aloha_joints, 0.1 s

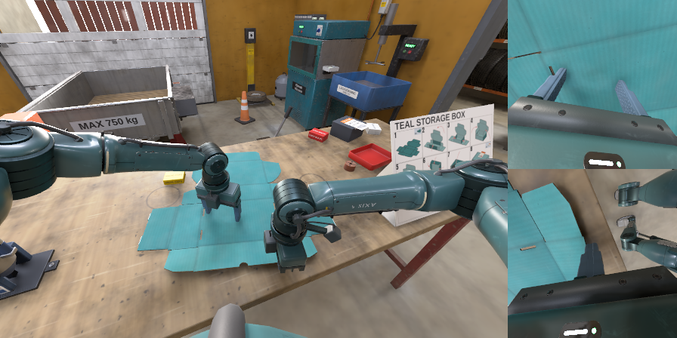R joints 78 36 -94 122 -104 86 -3, 335 -99 29, -1 0 -100, -100 0 1, 0. L joints 95 13 -117 79 98 -63 39, 512 44 15, 6 -3 -100, -40 -92 0, 86. Torso joints 426. Base. Head -6 38. Camera 111 -9 487, 79 -8 -61, -10 -99 0
[1.660, 0.232, -2.040, 1.373, 1.716, -1.101, 0.683, 0.78, 1.357, 0.632, -1.649, 2.133, -1.811, 1.496, -0.058, 0.00, 0.426, 0.000, 0.000, 0.000, -0.103, 0.662]

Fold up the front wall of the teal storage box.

[1.626, 0.225, -2.053, 1.351, 1.704, -1.072, 0.669, 0.78, 1.382, 0.629, -1.624, 2.116, -1.780, 1.512, -0.076, 0.00, 0.425, 0.000, 0.000, 0.000, -0.102, 0.662]
